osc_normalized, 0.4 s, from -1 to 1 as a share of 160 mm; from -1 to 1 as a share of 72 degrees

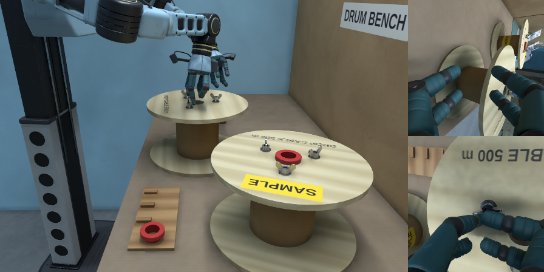R 453 -154 1010, -13 -28 -95, -26 94 -24, 0, tips 1 5 130, 19 13 105, -19 12 106, -19 -12 106. L 521 152 1004, 32 -78 -54, 10 -54 84, 38, tips 19 27 131, 19 -27 131, -19 -27 131, -19 27 131. Base. Camera 570 -1084 1299, -9 91 -40, 100 9 0

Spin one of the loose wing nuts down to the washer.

[-0.162, 0.162, -0.005, 0.000, 0.000, 0.000, 1.00, -0.005, -0.018, 0.005, 0.000, 0.000, 0.000, 0.000, 0.000, 0.000, 0.000, 0.000, 0.000, -0.002, -0.007, 0.002, 0.000, 0.000, 0.000, 0.31, 0.000, 0.000, 0.000, 0.000, 0.000, 0.000, 0.000, 0.000, 0.000, 0.000, 0.000, 0.000, 0.000, 0.000, 0.000]
